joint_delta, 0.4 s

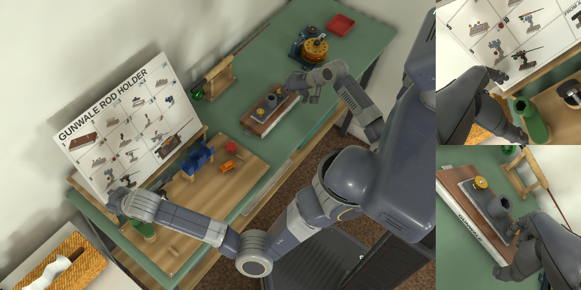R joints 94 -4 -77 104 9 -67 -37, 451 -262 56, 4 -16 -99, 97 25 0, 42, tips 15 6 124, 17 81 126, 7 44 74, -10 40 66, -21 39 59. L joints 53 38 -29 74 33 -74 -24, 548 450 130, 0 -1 -100, -100 -1 0, 96, tips 16 12 123, 24 -106 124, 7 -106 125, -10 -40 66, -22 -39 60. Torso joints 663. Base. Camera 22 683 1252, 35 -42 -83, -77 -64 0

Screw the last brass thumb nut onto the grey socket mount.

R501508496498505501505509t500500500i500518498m500501499r500500500l500500500 L499500500500499500501500t500500500i500500500m500499500r500500499l500500499 B500500500
